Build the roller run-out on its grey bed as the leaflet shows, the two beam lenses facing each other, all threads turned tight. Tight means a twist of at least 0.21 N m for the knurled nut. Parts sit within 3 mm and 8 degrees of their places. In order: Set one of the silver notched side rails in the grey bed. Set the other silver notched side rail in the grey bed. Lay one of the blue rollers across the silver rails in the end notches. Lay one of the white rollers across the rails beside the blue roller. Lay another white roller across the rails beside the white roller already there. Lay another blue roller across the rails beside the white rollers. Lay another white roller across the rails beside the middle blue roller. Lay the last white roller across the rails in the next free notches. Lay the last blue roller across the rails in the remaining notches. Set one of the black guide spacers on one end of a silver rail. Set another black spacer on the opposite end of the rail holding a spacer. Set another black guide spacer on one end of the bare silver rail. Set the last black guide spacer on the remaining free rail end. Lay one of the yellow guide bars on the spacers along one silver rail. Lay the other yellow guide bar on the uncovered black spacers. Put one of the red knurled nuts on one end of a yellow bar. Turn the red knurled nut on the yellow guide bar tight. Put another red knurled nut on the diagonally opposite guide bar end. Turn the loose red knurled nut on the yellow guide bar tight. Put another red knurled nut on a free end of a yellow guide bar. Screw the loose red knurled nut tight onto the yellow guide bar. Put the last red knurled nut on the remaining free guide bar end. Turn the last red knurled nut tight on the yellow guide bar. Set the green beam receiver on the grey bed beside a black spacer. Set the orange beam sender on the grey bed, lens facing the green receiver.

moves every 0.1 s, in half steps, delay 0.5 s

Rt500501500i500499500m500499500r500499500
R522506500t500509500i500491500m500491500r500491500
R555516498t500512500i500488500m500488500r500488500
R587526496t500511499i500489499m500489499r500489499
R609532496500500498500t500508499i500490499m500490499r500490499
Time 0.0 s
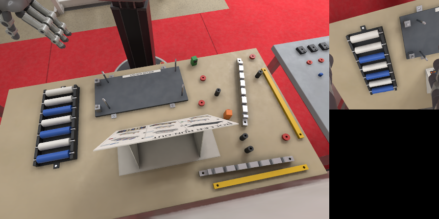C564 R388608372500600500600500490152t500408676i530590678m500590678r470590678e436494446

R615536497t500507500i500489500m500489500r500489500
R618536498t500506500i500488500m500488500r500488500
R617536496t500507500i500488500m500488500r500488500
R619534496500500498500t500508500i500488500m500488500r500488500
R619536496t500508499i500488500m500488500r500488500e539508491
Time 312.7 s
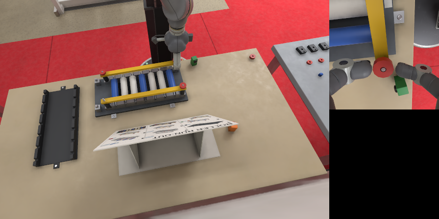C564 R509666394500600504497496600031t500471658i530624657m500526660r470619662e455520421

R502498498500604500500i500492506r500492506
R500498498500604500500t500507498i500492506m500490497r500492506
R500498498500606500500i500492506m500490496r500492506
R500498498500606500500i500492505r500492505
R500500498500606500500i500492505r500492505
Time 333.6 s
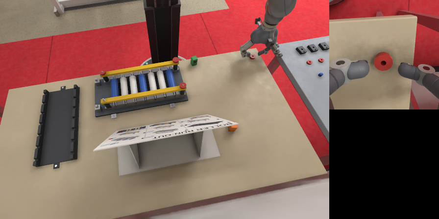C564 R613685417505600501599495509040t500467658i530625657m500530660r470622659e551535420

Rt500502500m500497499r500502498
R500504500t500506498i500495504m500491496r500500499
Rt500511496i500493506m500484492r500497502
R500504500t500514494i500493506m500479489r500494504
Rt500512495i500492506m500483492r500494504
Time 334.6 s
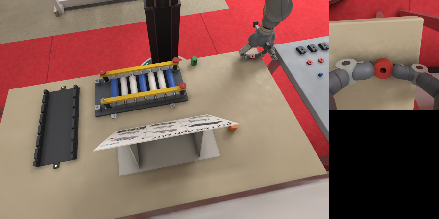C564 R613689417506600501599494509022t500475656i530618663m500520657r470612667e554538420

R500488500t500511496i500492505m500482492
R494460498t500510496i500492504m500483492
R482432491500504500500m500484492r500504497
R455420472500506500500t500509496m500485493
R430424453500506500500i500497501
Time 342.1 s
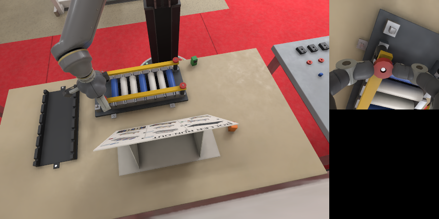C564 R430666341498600504460495591023t500475657i530594676m500521658r470603674e481536398

R500502502502530500500
hold
hold
R500502502500496500500t500504499m500494498r500504498
R500500502500488500500t500501500m500498500r500501499
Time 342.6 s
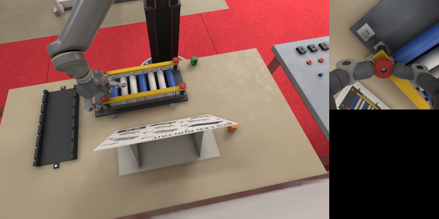C564 R431666341503600504555495584023t500475657i530594676m500521658r470603674e489543394

R500500502504450496500t500499500m500501500r500499500
R498500502506410494500t500498500m500502500r500499501
R498500502506394496500t500497500m500503500
R500498500506394500500
R502498500502394502500i500506497m500502500r500503498
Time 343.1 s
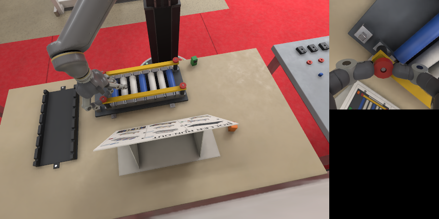C564 R431666341503600504558495581023t500475657i530594676m500521659r470604673e490544394

R500498500500394500500e479470519
R496498500498394500500i500515492m500502500r500512492
R498500500498394500500i500515491r500513491
R500500500500394500500i500513492
R500498500500396500500i500509494r500505496
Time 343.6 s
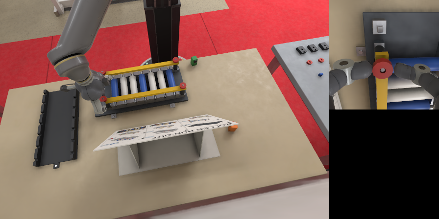C564 R430666341498599511475489596030t500471657i530594676m500524659r470603673e485541395

R498498498500396500500i500509494m500500501r500505495
R500500498500396500500i500507495r500505495
R500500500498394500500r500505496
R500500500498394500500i500502498
R500498500500396500500t500500501i500503497e435492533
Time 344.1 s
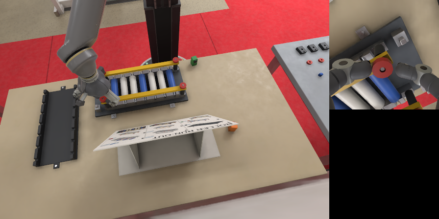C564 R430666341490599503404490528032t500471657i530613666m500526659r470617664e478533401

R500500500500396500500m500501500r500504496
R500500498500398498500r500503497
R500500500500398498500i500502499r500503497
R500500500500400500500r500505496
R500500500500404500500
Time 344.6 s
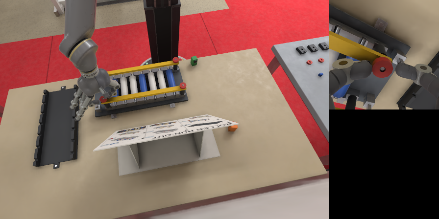C564 R430666340492599492427489433033t500471657i530621660m500526660r470621661e466528408

R502500500500404500500e443524524
R502502500500404500500r500501499
R500500500502404502500
R502504502508398508500
R502504500508420508500
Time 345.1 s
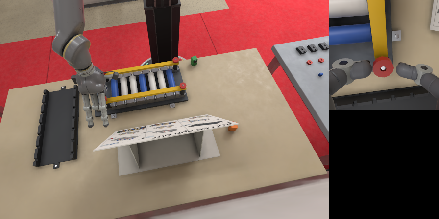C564 R430666340501599489516489402034t500470658i530625657m500527660r470623659e449529417

R500502500504462504500
R500500500
hold
hold
hold
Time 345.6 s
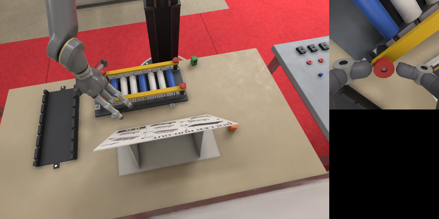C564 R431666340505600497589494455034t500470658i530625657m500527660r470625657e438536420

R500500500500504502500t500504500m500496500
R500500500502508504500t500505500m500495500
R502500500502510502500m500495500
R500498500500516500500t500504500m500496500
R498500500500548500500t500500499i500499501m500498499r500499501
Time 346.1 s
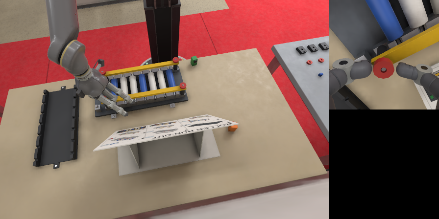C564 R431666340504600498593495463034t500470658i530625657m500527660r470625657e438537419

R500500500500584500500t500502498i500496503m500495497r500496504
R500500500500600500500t500503497i500493506m500490495r500493506e524486491
R498500500500604500500t500505497i500493506r500492507
R498498500500604500500t500507497i500492506m500490496r500490507
R500498500500606500500i500492506r500493505
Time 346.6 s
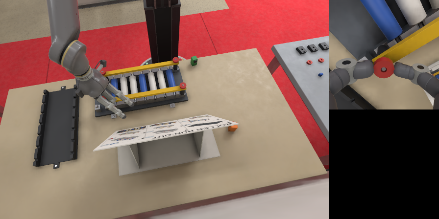C564 R430666340503600498587497451025t500475659i530625657m500523661r470625657e440536418

R500498500500606500500i500492506r500494504
R500498500500604500500t500506498i500492505r500492505
R500498500500604500500i500492505m500491497
R500498500500606500500t500505498m500492497r500494504
R500500500500606500500i500494503m500493497r500495503e535498483
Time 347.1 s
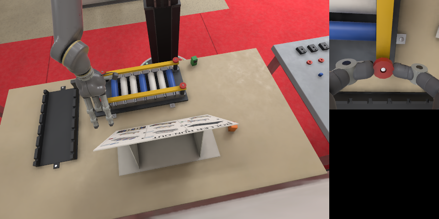C564 R430667340500600497498497400023t500475657i530614666m500521659r470612667e449532414

R500500500500604500500m500494497
R500500500500604500500t500504498i500495502r500499500
R500500500502604500500i500495502m500495498r500499500
R500500500502606500500i500495502r500499500
R500500500500606502500r500497501
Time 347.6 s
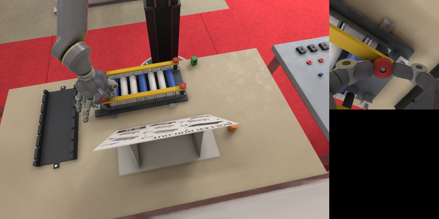C564 R430667340498600498419497441023t500474658i530604672m500520660r470604673e459531409

R500500500500604502500r500496502
R500500500500604500500e529512483
R500500500500606500500r500496501
R500500500500606500500
R500500500500606500500
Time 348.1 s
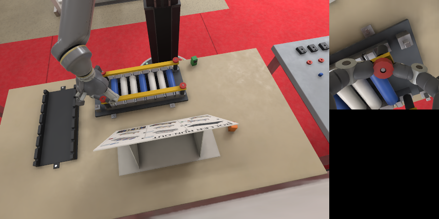C564 R430667341498600501408498538023t500474658i530596675m500521660r470600674e469532404

R500500500500606498500
R498500500500604498500
R498500500502600500500
R498500500502564500500
R498500502500522500500
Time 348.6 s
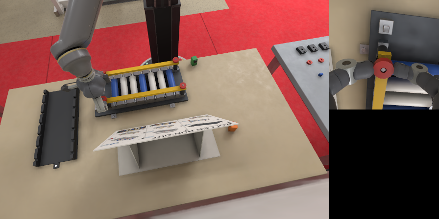C564 R431667341499600502484498599023t500474658i530595676m500521660r470594676e479535399

R498500502
Rm500493497
Rt500503499m500494498
R498500502500496500500t500501500m500498499
R498498502500490500500t500499500m500501500e492496504
